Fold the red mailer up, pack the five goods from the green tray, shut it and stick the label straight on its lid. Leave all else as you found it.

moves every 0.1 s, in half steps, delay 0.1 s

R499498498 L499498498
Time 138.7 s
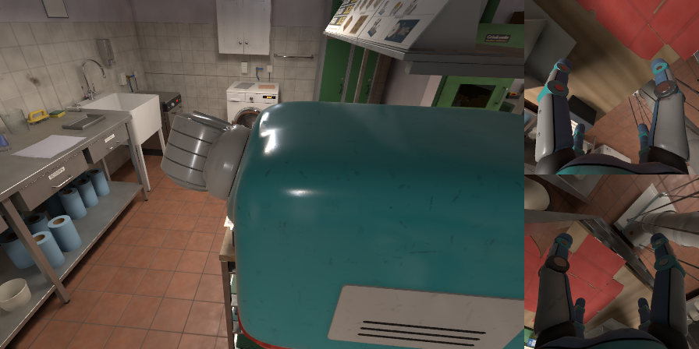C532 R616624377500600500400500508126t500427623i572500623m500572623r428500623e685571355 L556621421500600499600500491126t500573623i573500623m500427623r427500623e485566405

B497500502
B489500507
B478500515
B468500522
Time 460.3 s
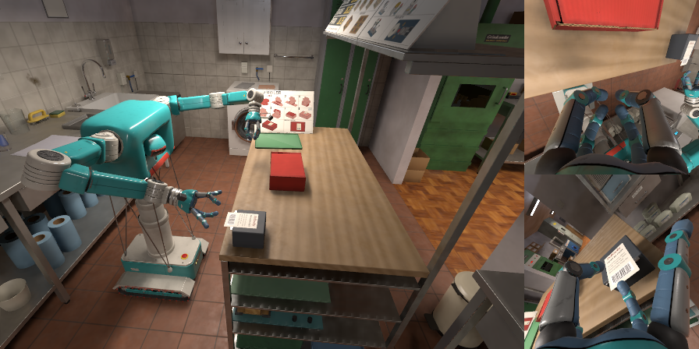C532 R469637420596526491474597502031t500477623i592500612m500521623r407500612e361586398 L496624551494583444565461435020t500516623i516500623m500483623r484500623e444597624

hold
R505532503497500484500
R512566508497500469500e569540501
R523566512499498472500
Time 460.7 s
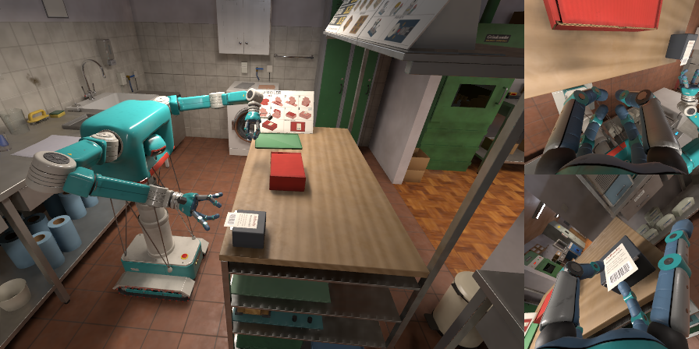C532 R469642421598518491482598501032t500477623i592500612m500523623r407500612e363588398 L496624551495583444564460435020t500516623i516500623m500483623r484500623e444598624

R532542509500498479500
R530520504
R526504499
R516498500499500498500
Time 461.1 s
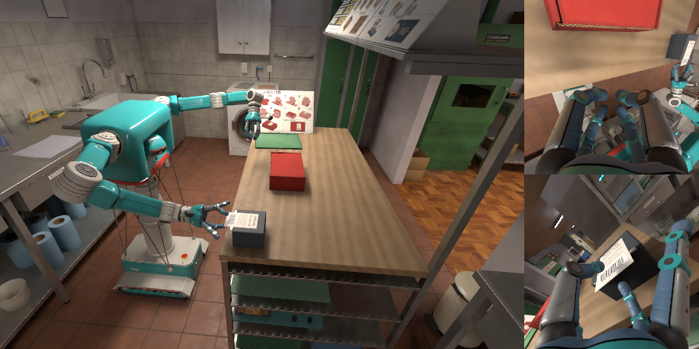C532 R476650422600506492494600501032t500477623i592500612m500523623r407500612e377596399 L496625551494583444564460435020t500516623i516500623m500483623r484500623e444598624

hold
hold
hold
Rt500506500m500495500
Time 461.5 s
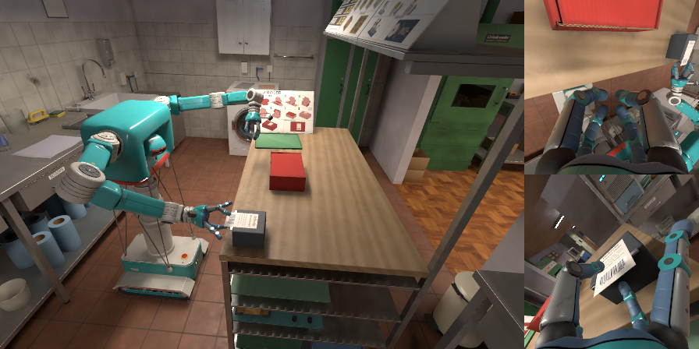C532 R478650422600505492495600500032t500477623i592500612m500523623r407500612e379597400 L496624551494583444564460435020t500516623i516500623m500483623r484500623e444598624

hold
Rt500506500m500495500
Rt500506500m500495500
Rt500506500m500495500
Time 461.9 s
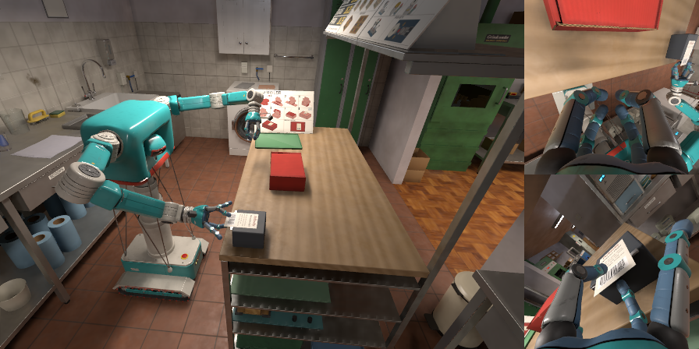C532 R478650422600505492495600500021t500484623i592500612m500518623r407500612e379597400 L496625551494583444564460435020t500516623i516500623m500483623r484500623e444598624

Rt500506500m500495500
Rt500506500m500495500
Rt500506500m500495500
Rt500506500m500495500
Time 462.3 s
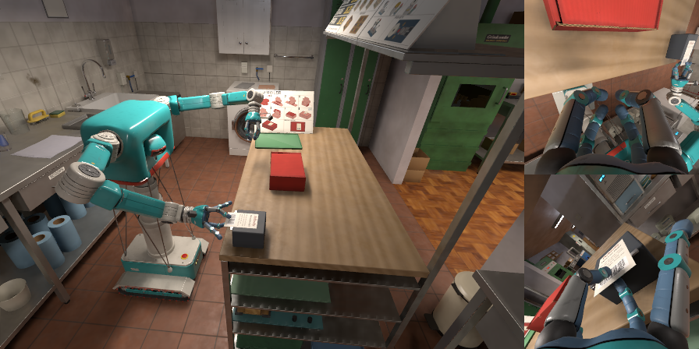C532 R478650422600505492495600500009t500491624i592500612m500513623r407500612e379597400 L496625551494583444564460435020t500516623i516500623m500483623r484500623e444598624

Rt500506500m500494500
Rm500494500
Rt500501499m500494499
Rt500504498m500496498
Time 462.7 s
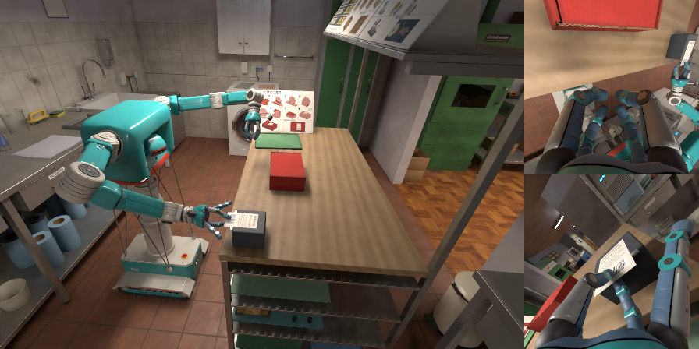C532 R478650422600505492495600500000t500496624i592500612m500508624r407500612e379597400 L496624551494583444564460435020t500516623i516500623m500483623r484500623e444598624

Rt500513492i502500498m500485490r498500498
Rt500520486i499500500m500475480r501500501
Rt500523482i497500502m500470474r503500503
Rt500522483i496500503r504500503
R497488500t500521484i497500502r505500503
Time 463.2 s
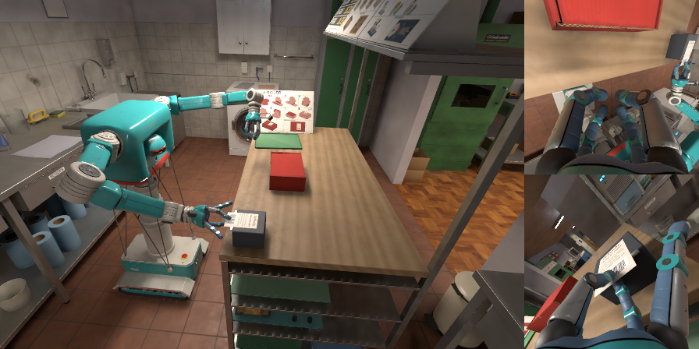C532 R478650422600505492495600500000t500498623i589500615m500506623r409500613e379597400 L496625551494583444564460435020t500516623i516500623m500483623r484500623e444598624

R494474500m500471476r504500503
R490446501501500504500r505500503
R483420504501500510500i501500499r506500503
R482404519501500510500m500472477r503500502
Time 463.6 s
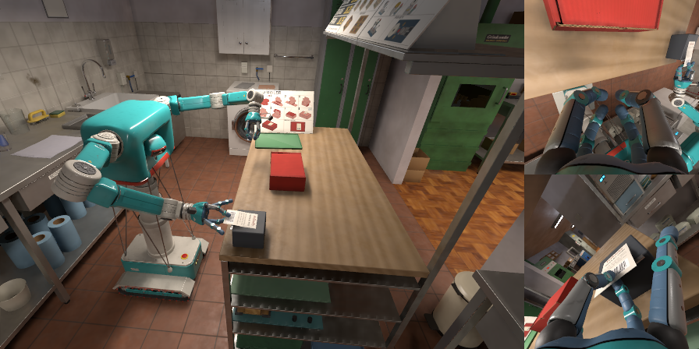C532 R477644422599506492494600501000t500498623i583500619m500505622r414500617e375594399 L497625551494583444564460435020t500516623i516500623m500483623r484500623e444598624

R483402538502500509500r504500502
R485418563501498507500i503500498r504500502
R491444587500498506500r503500501
R497470600500500506500r503500501e557480520
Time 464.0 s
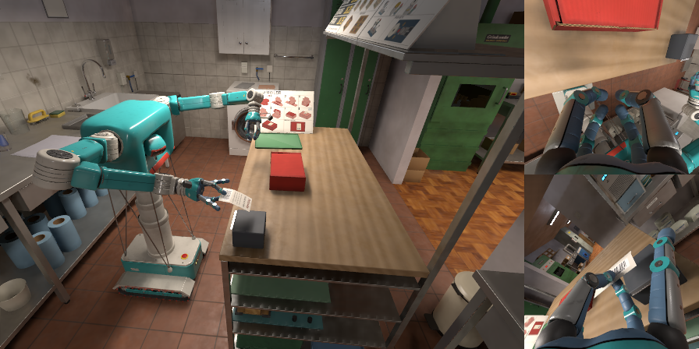C532 R474625430599513492487599501000t500498623i581500620m500505622r420500620e367585399 L496624551494583444564460435020t500516623i516500623m500483623r484500623e444598624

R501490608501502507500r503500501
R502498612501502507500
R500500611500500506500
R502498609500500506500e598488558
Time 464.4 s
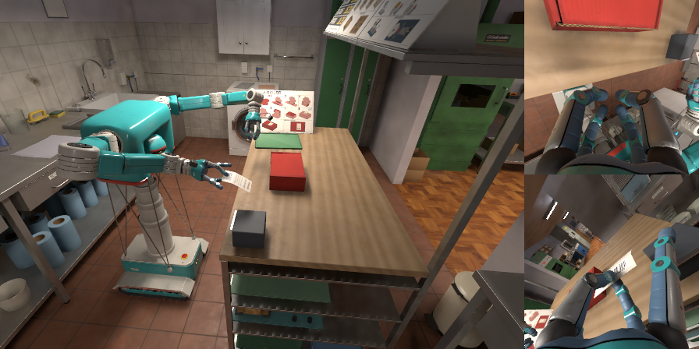C532 R474622453598518492482598502000t500498623i582500620m500505622r423500621e383582405 L496625551494583444564460435020t500516623i516500623m500483623r484500623e444598624

R500500611501502504500e600486570
R500500611501502504500 L498496501
R502500609501500507500
R502498609501500507500
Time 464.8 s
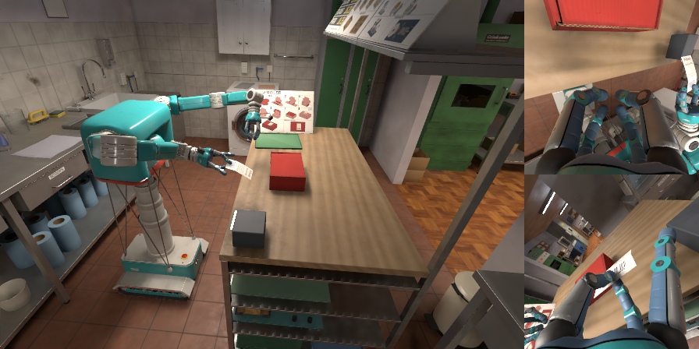C532 R475622478597522491478598502000t500498623i582500620m500505622r424500621e404580420 L496625551494583444564460435020t500516623i516500623m500483623r484500623e444598624

R500498611501500504500
R500500611500500506500e560498604
R500500611500500506500e550498607
R500498611502500506500
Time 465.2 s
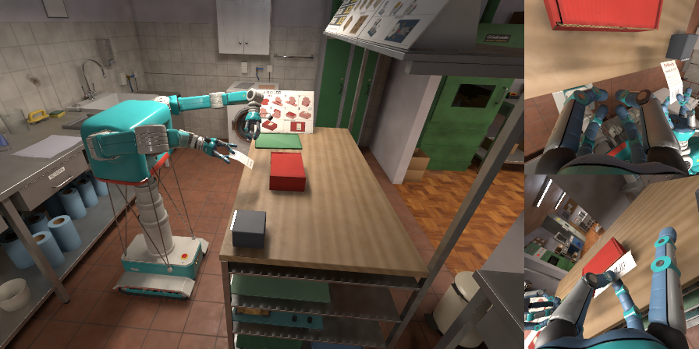C532 R476623502596527491473596502000t500498623i582500619m500505622r424500621e420579441 L496624551494583444564460435020t500516623i516500623m500483623r484500623e444598624

R499500609502500506500
R498498584501500504500
R497498539
hold
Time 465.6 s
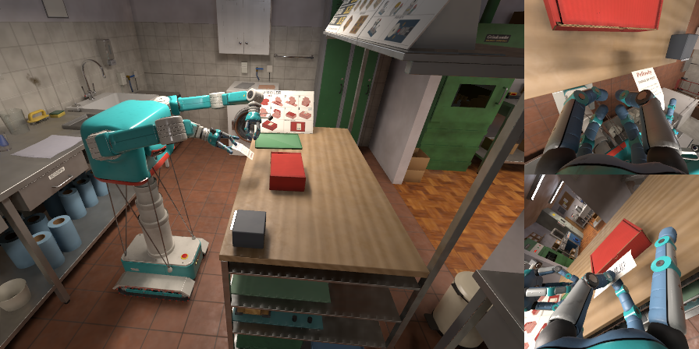C532 R477623525595531491469595503000t500498623i582500619m500505622r424500621e427581462 L496624551494583444564460435020t500516623i516500623m500483623r484500623e444598624

hold
hold
hold
hold
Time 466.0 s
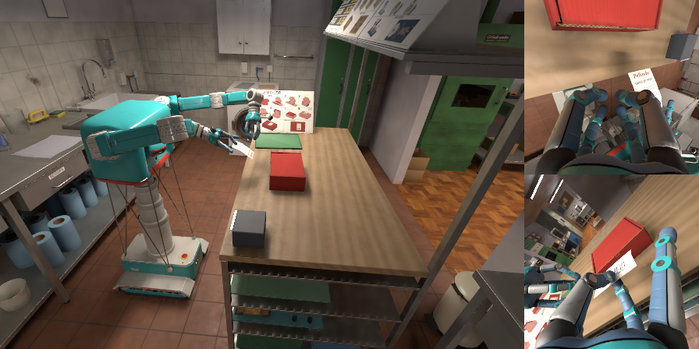C532 R477623525595531491469595503000t500498623i582500619m500505622r424500621e428581463 L496624551494583444564460435020t500516623i516500623m500483623r484500623e444598624

R499496498
hold
R500498500
hold
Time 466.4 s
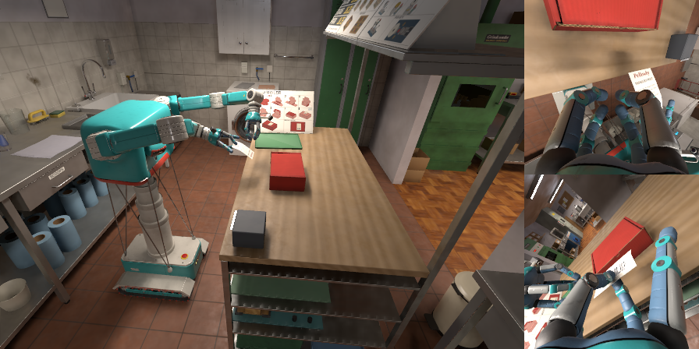C532 R477623525595531491469595503000t500498623i582500619m500505622r424500621e428581463 L496624551494583444564460435020t500516623i516500623m500483623r484500623e444598624

hold
R497496500
B507500500
B520500500
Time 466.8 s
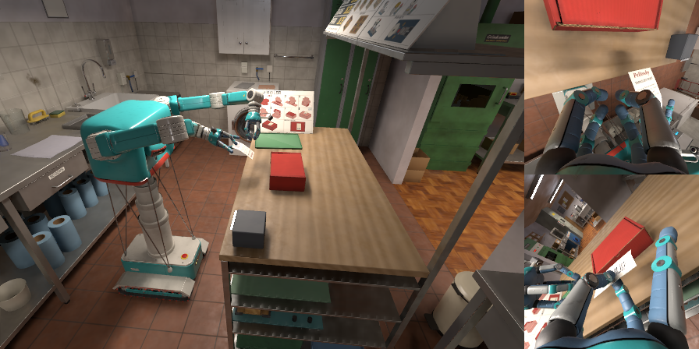C532 R477623525595531491469595503000t500498623i583500619m500505622r424500621e428581463 L496624551494583444564460435020t500516623i516500623m500483623r484500623e444598624

B532500500
B542500501
B551500501
B557500501
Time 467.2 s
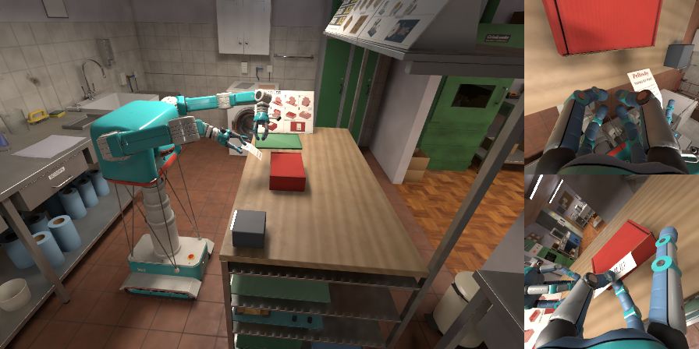C532 R490623524595531491469595503000t500498623i583500619m500505622r424500621e441581461 L510624550495583444564460435020t500516623i516500623m500483623r484500623e457598623

B560500501
B560500502
B555500502
B547500502
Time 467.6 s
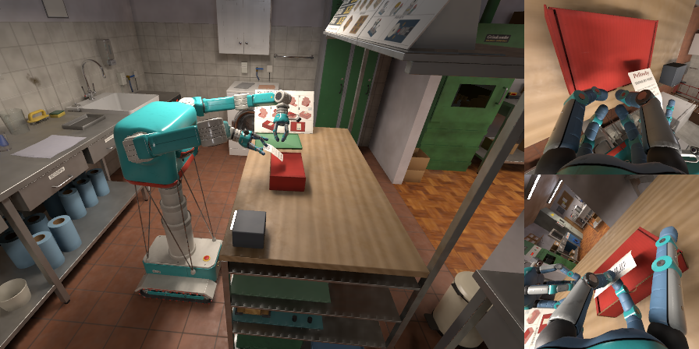C532 R516624521595531491469595503000t500498623i583500619m500505622r424500621e467581459 L536625548494583444565460435020t500516623i516500623m500483623r484500623e483598621

B538500501
B526501500
B512501500
hold
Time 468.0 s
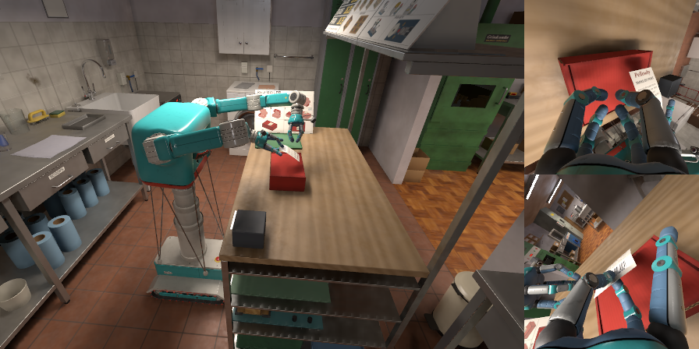C532 R533624521595531492469595503000t500498623i583500619m500505622r424500621e484581458 L552625547495583444565461435020t500516623i516500623m500483623r484500623e499598620

hold
hold
hold
hold
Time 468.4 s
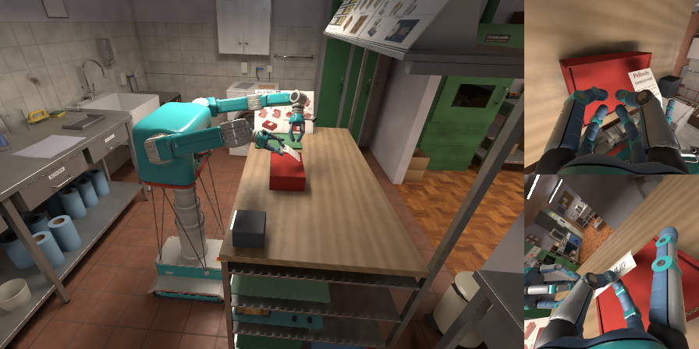C532 R533623521595531492469595503000t500498623i583500619m500505622r424500621e485581458 L553624547495583444565460435020t500516623i516500623m500483623r484500623e500598620

hold
hold
hold
R499518498501498507500 B500500500
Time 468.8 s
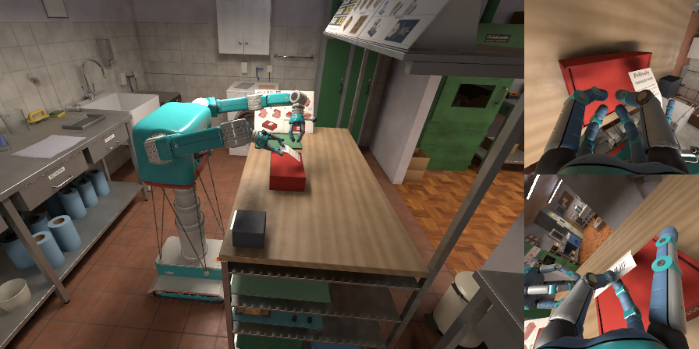C532 R533623520595531492469595503000t500498623i583500619m500505622r424500621e484581457 L553624547495583444565460435020t500516623i516500623m500483623r484500623e500598619

R499536498500496513500
R500542497500494516500
R500542497500494516500 L498500494
R495538497500496518500 L492514460500498500500
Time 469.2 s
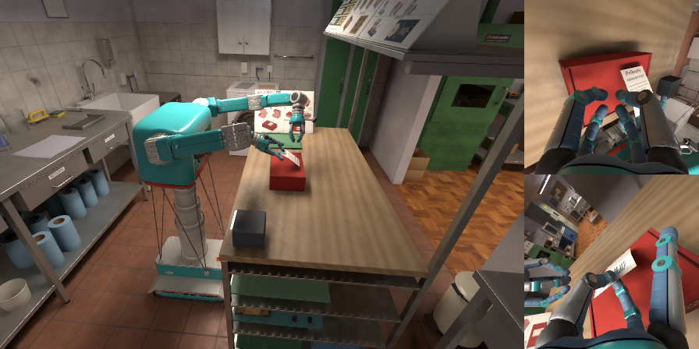C532 R533630520592539494461592503000t500498623i583500619m500505622r424500621e485584456 L553624547495583444565460435020t500516623i516500623m500483623r484500623e500598619

R489534499500498521500 L486528422
R487528500503500521500 L483534404500498500500
R489520502502500517500 L484538405500496500500
R493508501501500510500 L489550420
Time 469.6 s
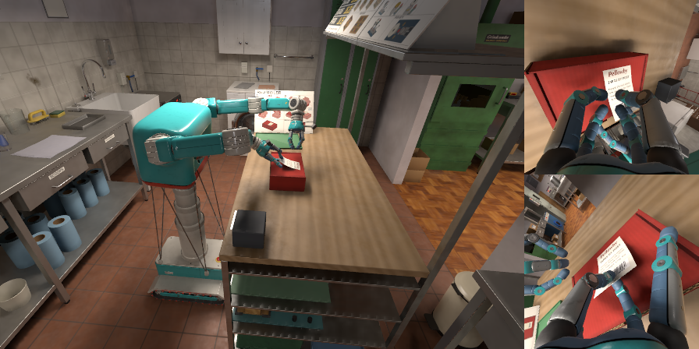C532 R532639520585552496448585503000t500498623i583500619m500505622r424500621e485587454 L550630532495583444566461436020t500516623i516500623m500483623r484500623e501600611

R496500501 L490560437499498498500
L494554463
L495536485
L497516497
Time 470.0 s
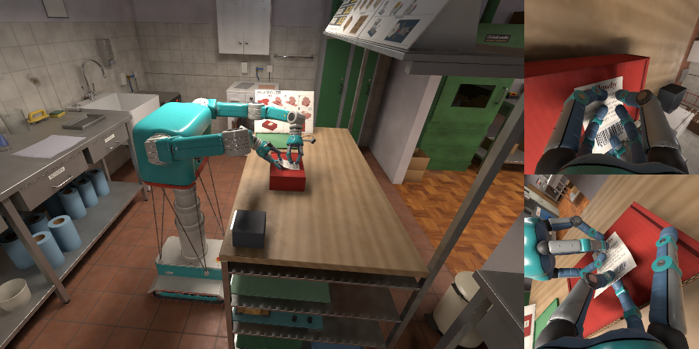C532 R531641520583556496444583503000t500498623i583500619m500505622r424500621e485587454 L549643518496583444567461437020t500516623i516500623m500483623r484500623e501606601

hold
Li503500502m500497502
Li504500502m500496502
Rt500517488i501500499m500478484 Li505500502m500495502
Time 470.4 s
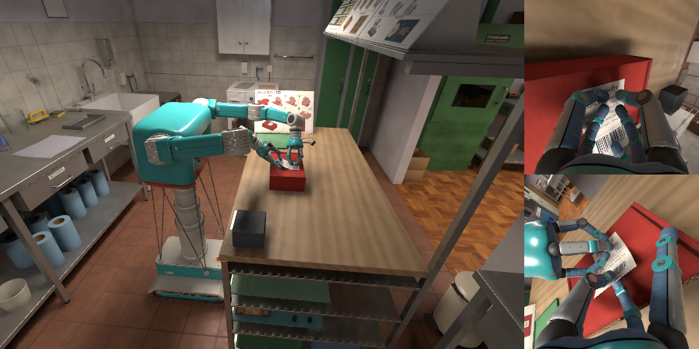C532 R531641520583556496444583503000t500498623i583500619m500505622r424500621e485587454 L549644518497583444567460437017t500516623i514500622m500486622r484500623e501606601

Rt500506497m500492496 Li506500503
Rt500499500i501500500m500501500 Lm500494503
Rt500498500m500502500 Li507500503
Rt500497499m500503499 Li508500503m500493503
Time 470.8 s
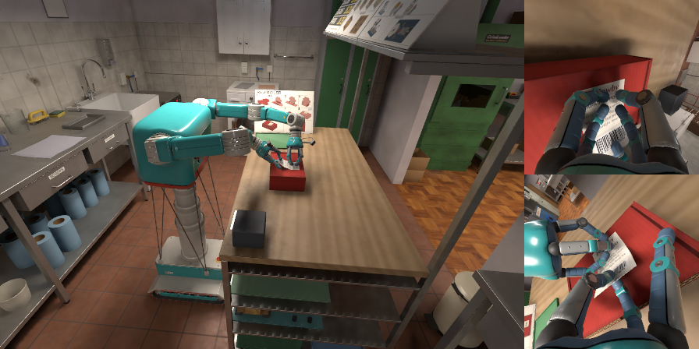C532 R531641520583556496444583503000t500497623i581500620m500506623r424500621e485587454 L549644518497583444567460437017t500516623i514500622m500486622r484500623e501606601

Rt500496499m500504499 Lm500492503
Rt500491500i507500495m500508500r491500495 Li509500504
Ri509500494m500508500r488500494 Lm500491504
Ri508500494m500507500r485500491 Li510500504
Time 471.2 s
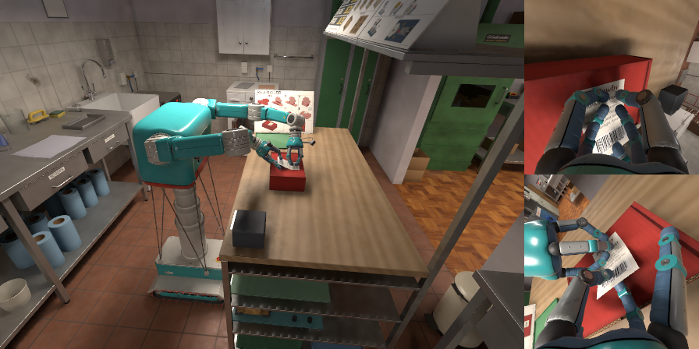C532 R531640520583556496444583503006t500492622i584500618m500512623r423500621e485587454 L549644518497583444567460437017t500516623i514500622m500486622r484500623e501606601

Ri508500494r488500491 Li511500504m500490504
Ri506500495r492500494 Lm500489504
R497498500r494500495 Li512500504
R494498500m500499500 Li512500505m500488504
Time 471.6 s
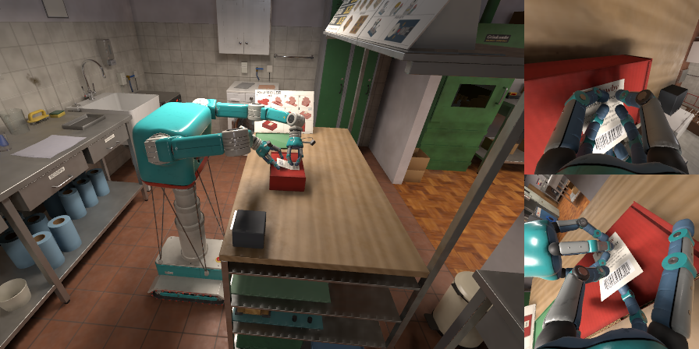C532 R531640520583556496444583503018t500487623i594500611m500519623r407500611e485587454 L549644518497583444567460437017t500516623i514500622m500486622r484500623e501606601

R484498500m500498500 Li513500505
R470496502i501500499r498500498 Lm500487504
R454492502m500496499 Li513500504m500488504
R446488505m500496498 Li513500504
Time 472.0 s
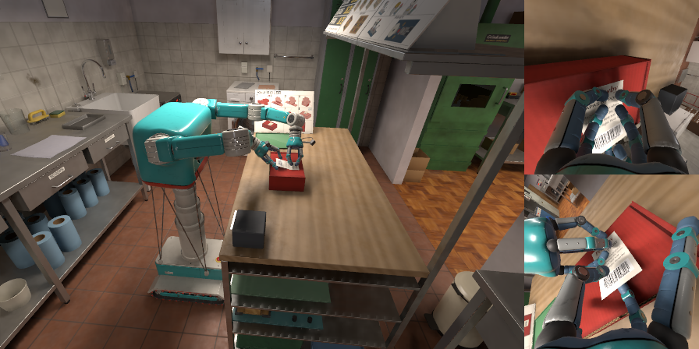C532 R529641520583556496444583503019t500487623i596500609m500519625r406500610e485587454 L548643518496582443567460437020t500516623i515500623m500483623r484500623e501606601

R461490504m500496497
Rm500496497r498500498
Lm500492503
Rm500496498
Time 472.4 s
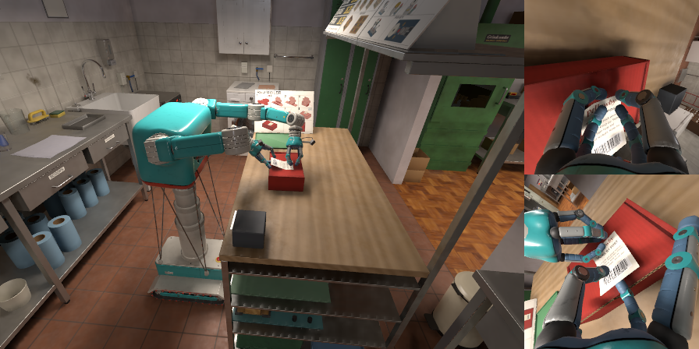C532 R522640520583556496444583503016t500487623i596500609m500517624r405500610e485586455 L548643517496582443567460437022t500516623i518500624m500481623r484500623e501606601

Li510500503m500493503
R503496500
R508496501 Lm500494503
R513496500 Li509500503
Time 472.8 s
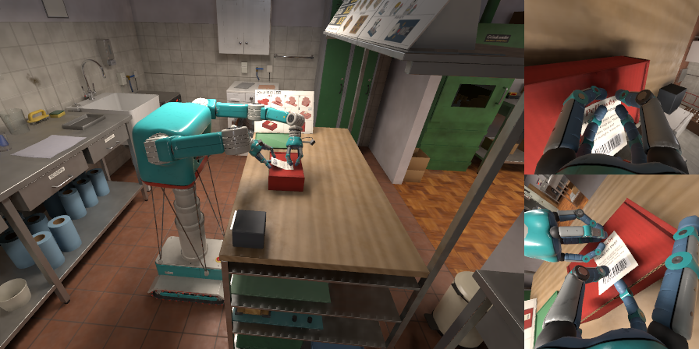C532 R522639520583556496444583503014t500487623i596500608m500514622r405500610e485586454 L548643517496582443567460437022t500516623i518500624m500481623r484500623e501606601

R514496501
R510498499m500501500 Lm500495503
Rm500501501 Li509500502
Rm500502501 Li508500502m500495503
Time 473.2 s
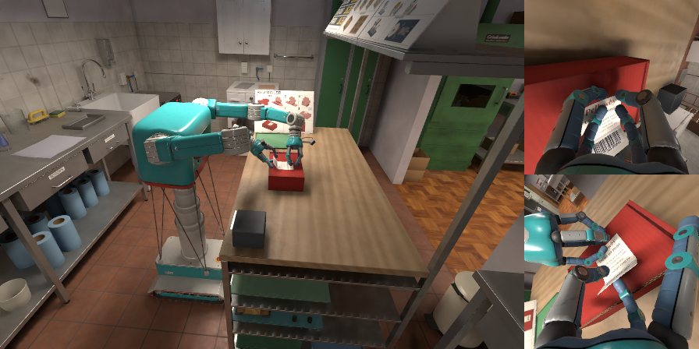C532 R524639520583556496444583503012t500487623i596500608m500513622r405500610e485586454 L548643517496582443567460437021t500516623i518500624m500482624r484500623e501606601

Rm500503502
Lm500495503
hold
R503500500m500503501
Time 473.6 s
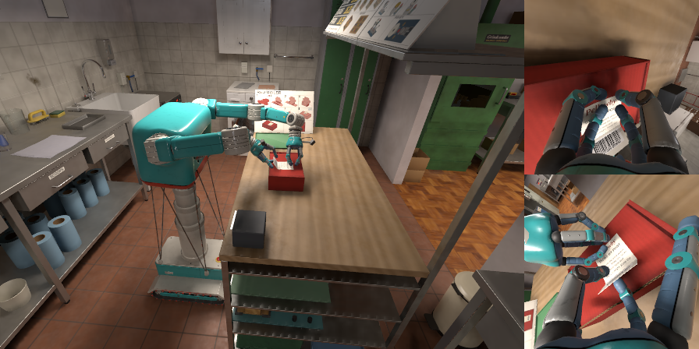C532 R524639520583556496444583503013t500487623i596500608m500514622r405500610e485586454 L548643518496582443567460437020t500516623i518500623m500483624r484500623e501606601

R504500502 Li507500503m500494502
Rm500503501
hold
hold
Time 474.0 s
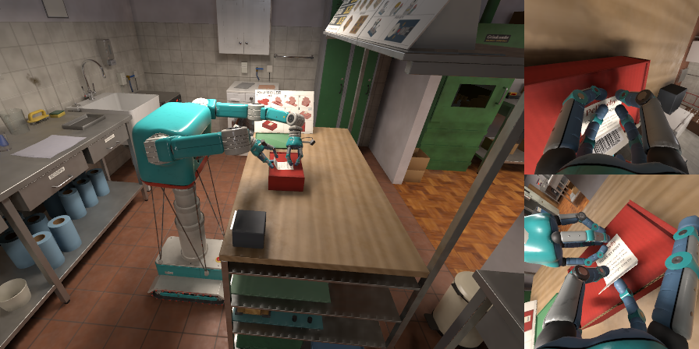C532 R524639520583556496444583503014t500487623i596500608m500514623r405500610e485586454 L548643518496582443567460437019t500516623i518500623m500484624r484500623e501606601

L501504502i507500503m500493502
L501494502
Rm500503502 L500486503
Rm500504502 L500482503
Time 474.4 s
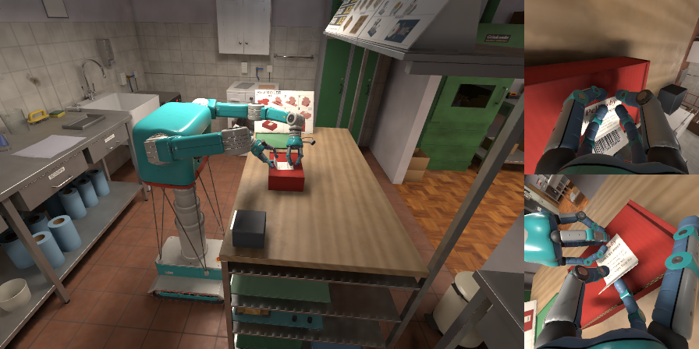C532 R525639520583556496444583503014t500487623i596500608m500515623r405500610e485586454 L548643518496583444567460437021t500516623i518500624m500482624r484500623e501606600

L498484501i501500500m500502499
Li495500498m500505498
Rm500498500 Li494500497
Rm500496499 Li495500498
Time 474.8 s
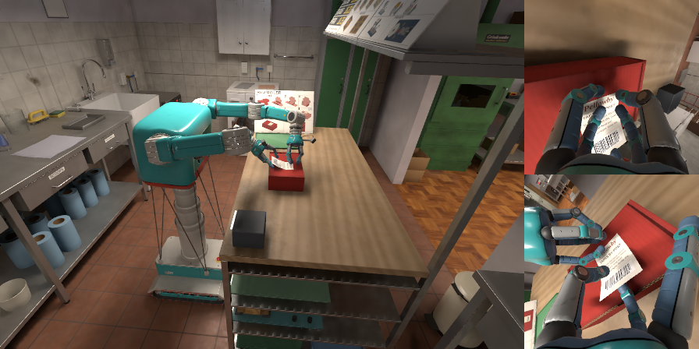C532 R525639521583556496444583503017t500487623i596500608m500518624r405500610e485586454 L548641518496583444567460437023t500516623i522500625m500480624r484500623e501605600

Li497500499
hold
Lm500501500
hold
